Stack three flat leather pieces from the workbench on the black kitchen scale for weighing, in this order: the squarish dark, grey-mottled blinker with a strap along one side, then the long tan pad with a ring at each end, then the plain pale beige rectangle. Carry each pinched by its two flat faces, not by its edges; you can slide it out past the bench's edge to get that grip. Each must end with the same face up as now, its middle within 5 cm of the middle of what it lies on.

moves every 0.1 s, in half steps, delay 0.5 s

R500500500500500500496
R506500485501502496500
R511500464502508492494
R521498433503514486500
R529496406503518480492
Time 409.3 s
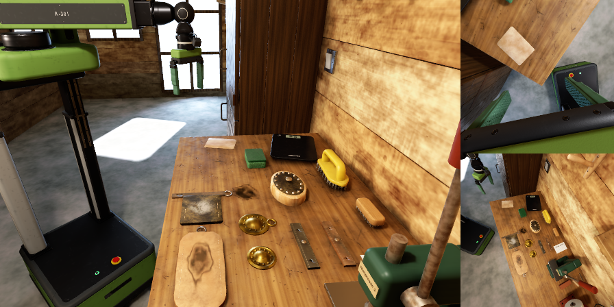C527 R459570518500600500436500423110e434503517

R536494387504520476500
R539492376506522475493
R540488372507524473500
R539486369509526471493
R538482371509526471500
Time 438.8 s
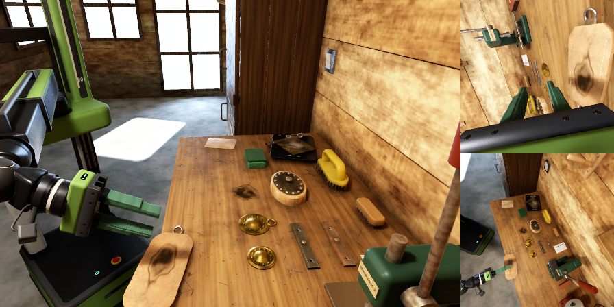C527 R462586354594534508466594497040e387563370

R474460498
hold
hold
hold
hold
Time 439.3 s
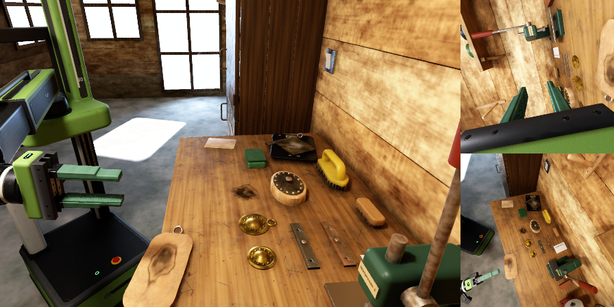C527 R450567352599506509494600500040e374563370

hold
R500504500e500506498
R500514500e500516498
R500526500e500528498
R500538500e500540498
R500550500e500546498
R500560500e500552498
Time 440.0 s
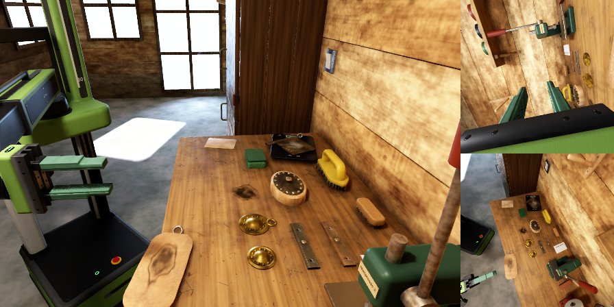C527 R448564352600500509500600500040e372564370

R500566500e500554498
R500564500e500554498
R500562500499500498500e500554498
R500560500e500554498
R502558500e500554498
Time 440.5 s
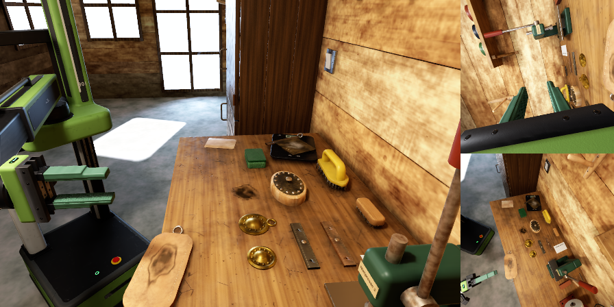C527 R448571352600500509500600500040e372572370

R502560500e500554498
R500560500e500554498
R500560498e500554498
R500558498e500554498
R500558500e500554498
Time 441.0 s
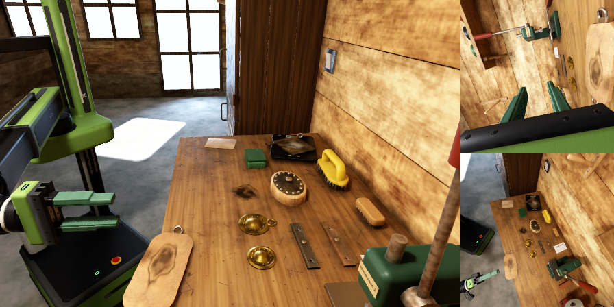C527 R448584352600502509498600500040e372584370

R500560500e500554498
R500558500e500554498
R500558500e500554498
R500560500e500554498
R500560500e500554498
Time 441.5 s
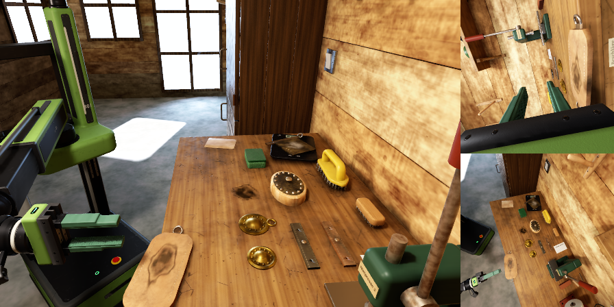C527 R448597352600502509498600500040e372597370

R500560500e500554498
R500558500e500554498
R500552500e500554498
R500542500e500552498
R500530500e500538498
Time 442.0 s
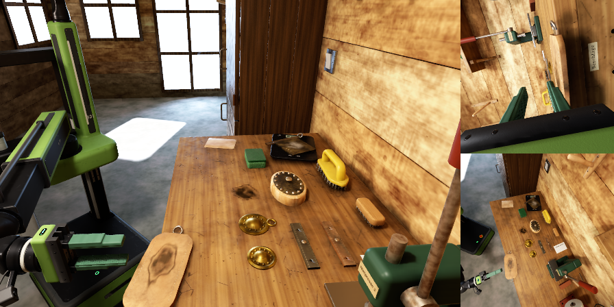C527 R448609352600502509498600500040e372609370

R500516500e500520498
hold
hold
R520500503500500500493
R540500506500500500488
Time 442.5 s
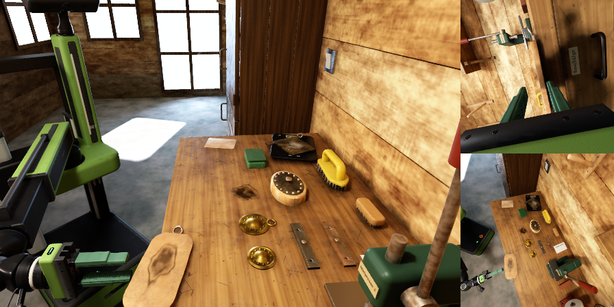C527 R448621352600500509500600500040e372621370

R551500509
R548500508
R532500506
hold
hold
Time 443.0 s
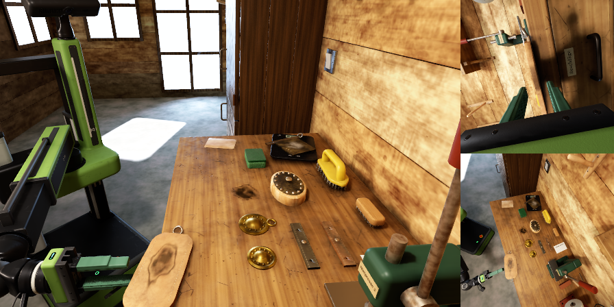C527 R450622353600500509500600500031e375622370

R500500500500500500472
hold
hold
hold
hold
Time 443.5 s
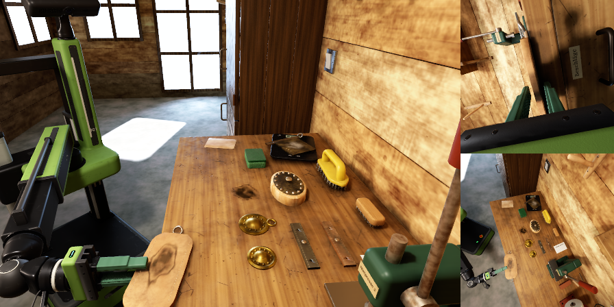C527 R457622354600500509500600500028e380622371

hold
R500498500
R500490500e500492498
R500480500e500480498
R500466500e500468498
R500454500e500458498
R500442500e500450498
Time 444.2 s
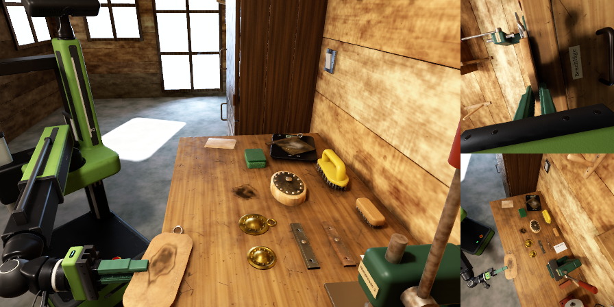C527 R457622354600500509500600500012e380622371

R500432500e500446498
R500430500e500446498
R500432500e500446498
R500436500e500446498
R500436500e500446498
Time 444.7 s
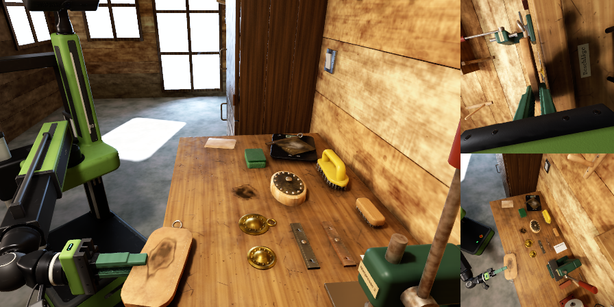C527 R457615354600500509500600500012e380615371

R500438500e500446498
R500438500e500446498
R500440500e500446498
R500440500e500446498
R500440500e500446500
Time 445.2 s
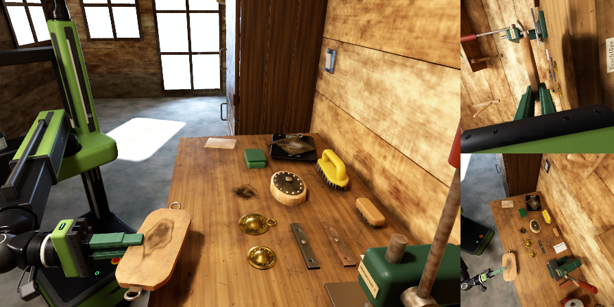C527 R457601354600499509501600500012e380602371

R500438500e500446500
R500438500e500446500
R500438500e500446500
R500438500e500446500
R500438500e500446500
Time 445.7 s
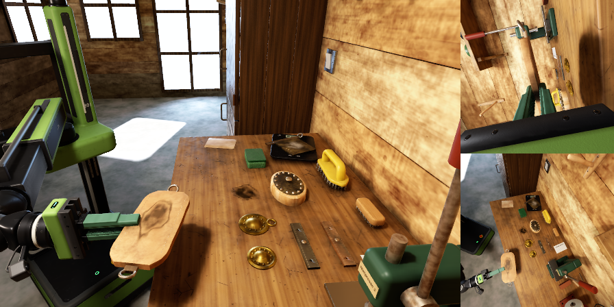C527 R457589354600499509501600500012e380590371

R500440500e500446500
R500440500e500446500
R500442500e500446500
R500450500e500446500
R500460502e500456500
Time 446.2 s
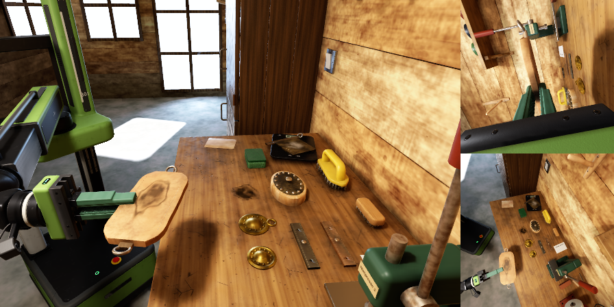C527 R457576354600499509501600500012e380577371

R500474502500500500500e500472500
R500486500e500490500
hold
hold
hold
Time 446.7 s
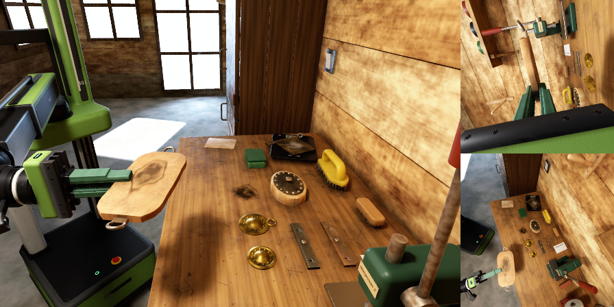C527 R457565354600500509500600500012e380565371

R514500518500498500500
R530504538501496502500
R548508563501492504500
R558510580501490504500
R567512595500488506500
R573514603500488506500
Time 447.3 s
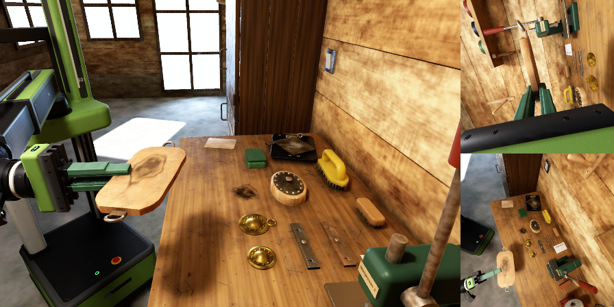C527 R458564354600500509500600500012e381564371

R575514605502488507500
R575514605502488507500
R575514605500486506500
R575514605500486506500
R573516603500486506500
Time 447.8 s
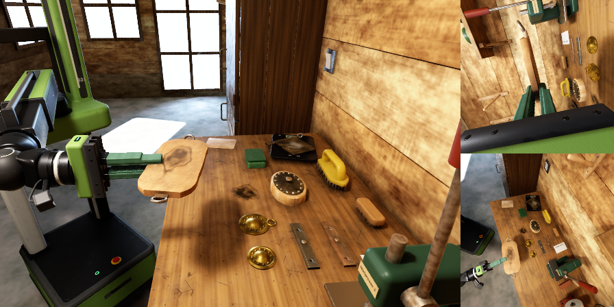C527 R471567372599504516496600500012e393564383

R573516605500488506500
R571516604500488508500
R570516606500488508500
R571516604500488508500
R570518606500488508500
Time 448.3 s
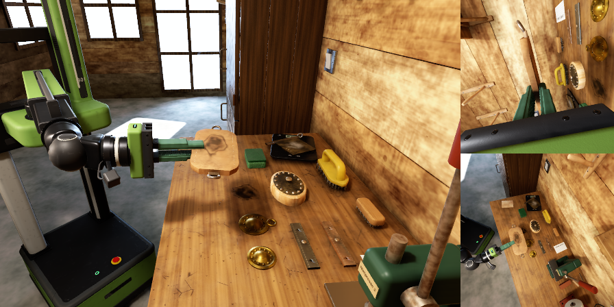C527 R488570395596510526490599501012e408564398

R571518604500486508500
R571520604498486508500
R569520604498486510500
R568522606498488510500
R568522606498488510500
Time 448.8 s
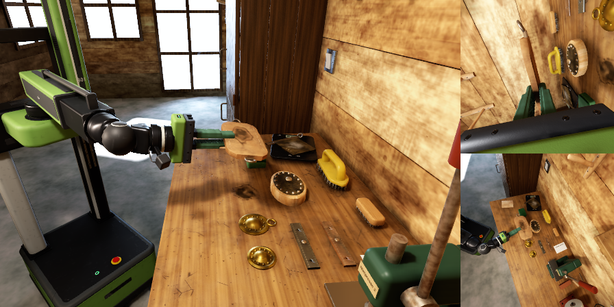C527 R504574419593516534483599499012e424564413

R568524606497488512500
R567526605497488512500
R565528605495488511500
R565530605495486513500
R565532605495486513500
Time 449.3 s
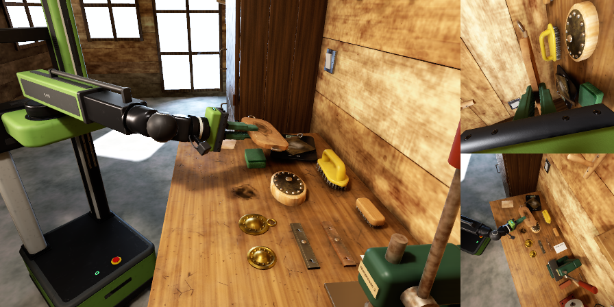C527 R521579442587523543476597496012e442564427

R565532603494486515500
R563532602492488515500
R560532599493488513500
R555530592493488513500
R545524575495490511500
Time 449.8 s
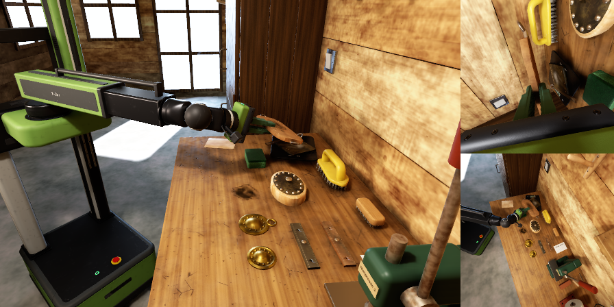C527 R536586465580533551467594489012e460564443

R534516554496492507500
R519508530
hold
R501500502500500500500
hold
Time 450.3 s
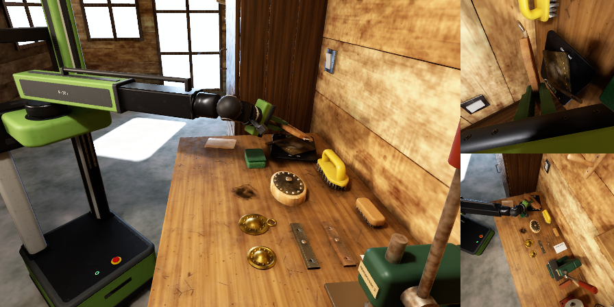C527 R549593487571544555459589481012e478564458

hold
R503508503499500504500
R507518504496500509500
R513528505495500513500
R513532505492500515500
R511532505492500515500
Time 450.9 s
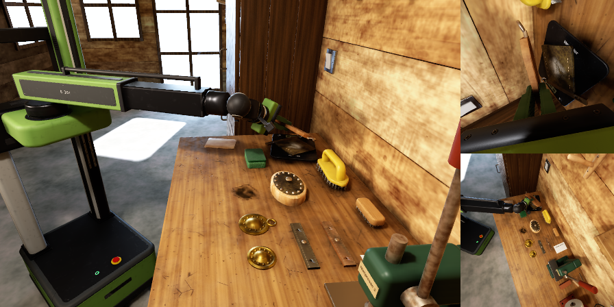C527 R552595490569546556457588479012e482564460

R509528504493500513500
R508520502495500511500
R506514501498500508528
hold
hold
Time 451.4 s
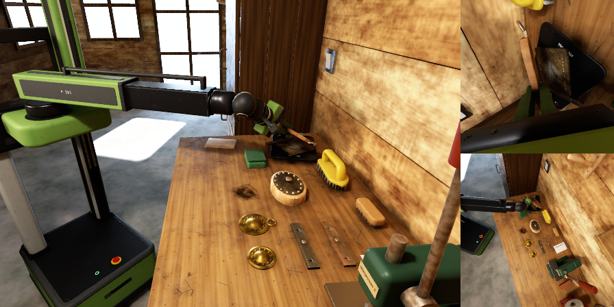C527 R554601491564555554449583475012e487564462

hold
R500500500498500500500
R498504501494498499500
R495510503490494500500
R494516500485492500500
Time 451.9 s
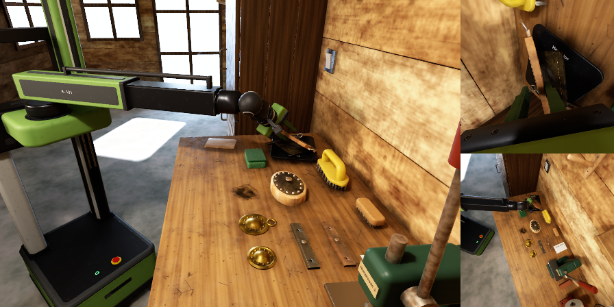C527 R555604492561560553445579474040e490564463

R494518500484490500500
R494520499483490502500
R492520498485490502500
R493520496486492505500
R493520496486494505500
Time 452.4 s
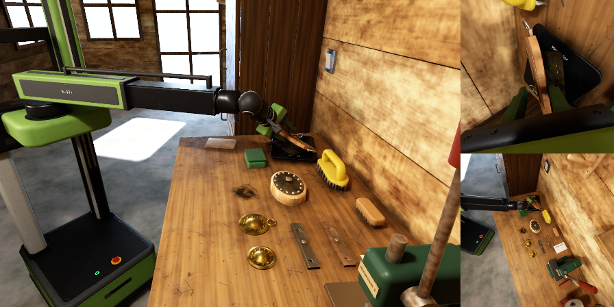C527 R554605492559562551446578468040e490564465

R493520494488496507500
R490518491490498508500
R481516485492500506500
R473510477495500505500
R468506471
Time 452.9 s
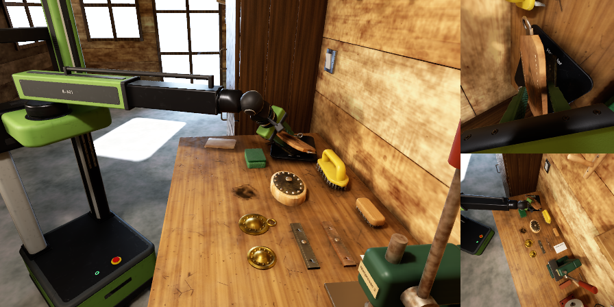C527 R553610492555569548447573456040e492564466

R470502472
R478500480
R490500491
hold
hold
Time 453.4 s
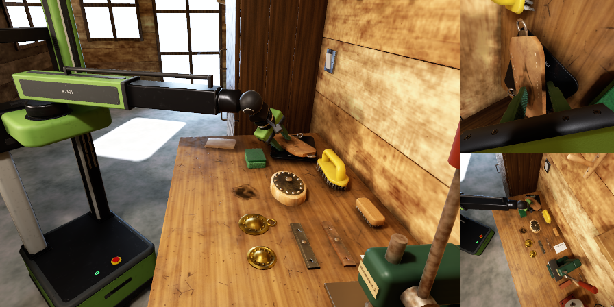C527 R549613488552573544445568452040e490564465

R497488497505500495500
R491472494511500488500
R485452486517500480500
R478436482523500473500
R470422480526502469500
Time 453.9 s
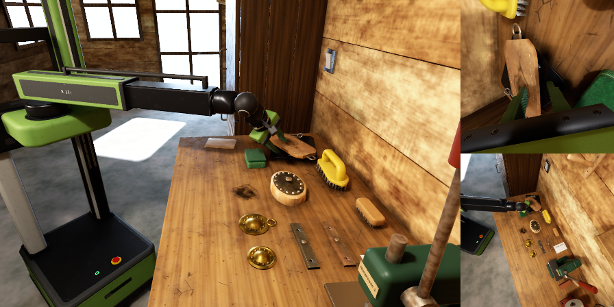C527 R546613486551573544445568452040e487564463

R460414486529502468500
R446420509526506469500
R433432537520510476500
R430456565512514484500
R432478582506516493500
